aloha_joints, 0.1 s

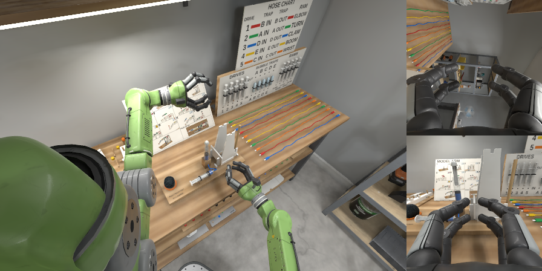R joints -18 -16 34 59 118 -52 -6, 514 127 103, 48 88 1, 88 -48 0, 13, tips 19 -15 146, 18 15 146, -18 15 147, -18 -15 147. L joints 37 -10 85 29 114 -97 138, 622 302 367, 74 -67 -6, 8 0 100, 57, tips 18 37 139, 18 -36 139, -18 -36 139, -18 36 139. Torso joints 779. Base. Head 29 49. Camera 101 39 773, 58 32 -75, 48 -88 0
[0.654, -0.172, 1.488, 0.509, 1.984, -1.696, 2.411, 0.45, 0.018, 0.037, 0.139, 0.018, -0.036, 0.139, -0.018, -0.036, 0.139, -0.018, 0.036, 0.139, -0.321, -0.281, 0.595, 1.031, 2.067, -0.907, -0.105, 0.11, 0.019, -0.015, 0.146, 0.018, 0.015, 0.146, -0.018, 0.015, 0.147, -0.018, -0.015, 0.147, 0.779, 0.000, 0.000, 0.000, 0.501, 0.848]

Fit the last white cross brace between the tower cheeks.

[0.769, -0.168, 1.472, 0.518, 1.991, -1.883, 2.507, 0.48, 0.018, 0.039, 0.139, 0.018, -0.038, 0.139, -0.018, -0.038, 0.139, -0.018, 0.038, 0.139, -0.321, -0.281, 0.599, 1.019, 2.075, -0.908, -0.115, 0.11, 0.019, -0.015, 0.147, 0.018, 0.014, 0.146, -0.018, 0.015, 0.147, -0.018, -0.016, 0.147, 0.780, 0.000, 0.000, 0.000, 0.503, 0.848]
